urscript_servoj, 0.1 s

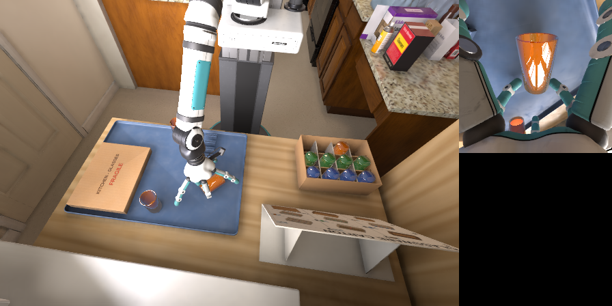R joints 12 62 86 25 27 -25, 667 -75 835, 16 16 -97, 98 -15 13, 158, tips 0 -118 127, 111 -36 129, 21 29 149, -69 95 129, -34 -11 149. Torso joints 806. Base. Camera 986 47 1552, -56 -6 -83, -14 99 2
servoj([0.2018, 1.0830, 1.4995, 0.4307, 0.4697, -0.4435])
rq_move(0)
set_thumb([0.000, -0.118, 0.127])
set_index([0.111, -0.036, 0.129])
set_middle([0.021, 0.029, 0.149])
set_ring([-0.069, 0.095, 0.129])
set_little([-0.034, -0.011, 0.149])
set_torso([0.806])
set_base([0.000, 0.000, 0.0000])

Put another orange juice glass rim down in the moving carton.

set_index([0.111, -0.036, 0.130])
set_middle([0.019, 0.025, 0.150])
set_little([-0.030, -0.010, 0.150])
set_base([0.000, 0.000, 0.0001])
